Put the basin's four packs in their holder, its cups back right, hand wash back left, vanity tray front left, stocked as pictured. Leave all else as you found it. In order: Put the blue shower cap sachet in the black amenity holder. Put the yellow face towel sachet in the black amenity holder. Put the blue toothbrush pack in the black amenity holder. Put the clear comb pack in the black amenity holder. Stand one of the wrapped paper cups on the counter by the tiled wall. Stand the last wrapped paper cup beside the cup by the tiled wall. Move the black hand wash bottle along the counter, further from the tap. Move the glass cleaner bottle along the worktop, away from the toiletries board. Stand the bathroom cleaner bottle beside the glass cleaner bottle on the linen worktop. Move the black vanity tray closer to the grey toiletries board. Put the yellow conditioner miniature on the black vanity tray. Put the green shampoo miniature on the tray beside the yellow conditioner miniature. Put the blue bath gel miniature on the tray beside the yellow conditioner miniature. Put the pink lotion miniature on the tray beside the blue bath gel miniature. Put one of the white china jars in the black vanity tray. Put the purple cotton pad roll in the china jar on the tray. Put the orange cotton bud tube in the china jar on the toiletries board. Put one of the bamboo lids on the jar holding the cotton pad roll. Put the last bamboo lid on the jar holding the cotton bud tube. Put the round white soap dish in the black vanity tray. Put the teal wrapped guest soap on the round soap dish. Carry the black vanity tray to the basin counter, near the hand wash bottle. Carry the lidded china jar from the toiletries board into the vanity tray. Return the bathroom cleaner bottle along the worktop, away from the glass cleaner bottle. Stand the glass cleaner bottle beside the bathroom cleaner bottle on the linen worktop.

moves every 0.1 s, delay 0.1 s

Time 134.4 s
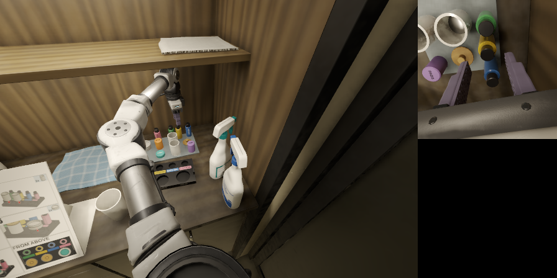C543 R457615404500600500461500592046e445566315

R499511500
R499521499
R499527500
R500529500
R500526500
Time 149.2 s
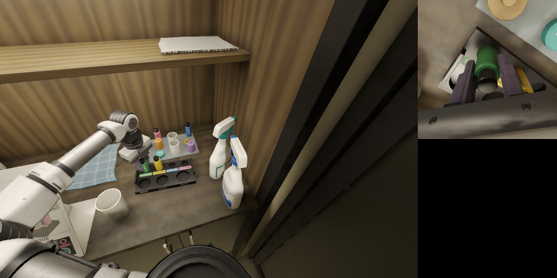C543 R429633347500600500546500589037e407576260

hold
R500497500
R500485500
R500471500
R501457501
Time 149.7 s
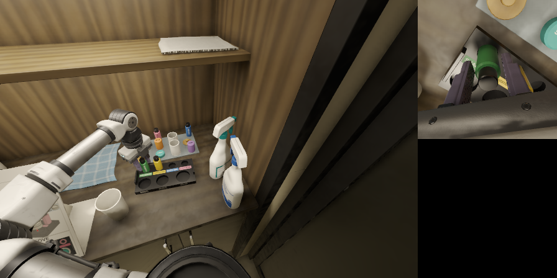C543 R429627347500600500546500589038e408573260

R503451505
R513464519
R524483536
R531496546
R533499548500500500508
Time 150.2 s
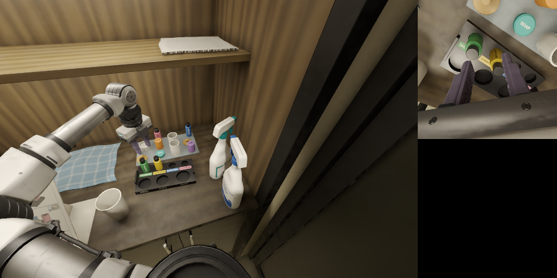C543 R437612359500600499546501589038e413565274

R532500548
R532500548
R532501548
R532500548
R532500547
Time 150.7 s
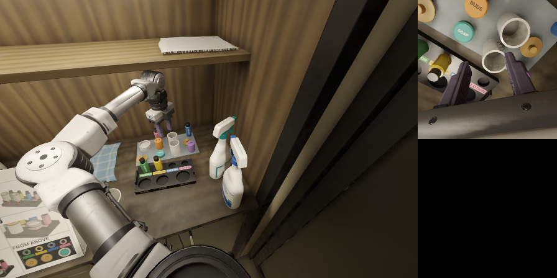C543 R454612385501600499546501589046e429565300

R532500548
R531502548
R529505544
R519513530
R508519514
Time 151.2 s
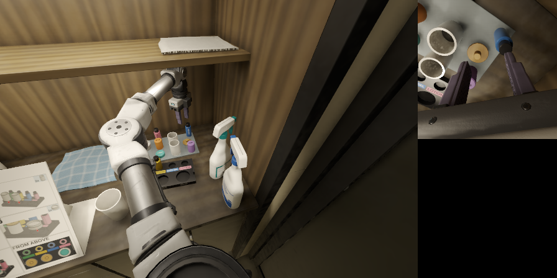C543 R468614407501600499546501589046e452567320

R501515504
R500506501
hold
hold
R499509501
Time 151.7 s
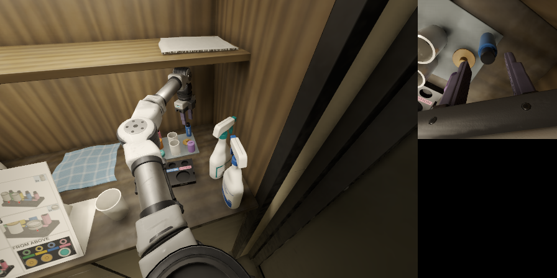C543 R469618408500600499546500589046e453568320

R499518501
R500525501
R500525500
R500523500
R500518500
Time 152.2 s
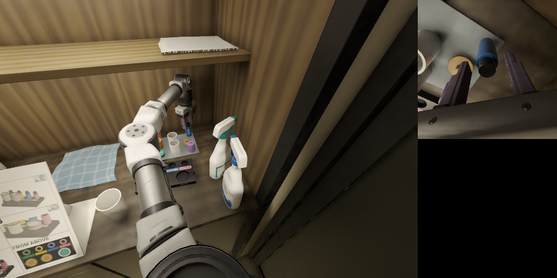C543 R469628408500600499546501589046e452574320

R500511500
hold
hold
R500500500501500500479
hold
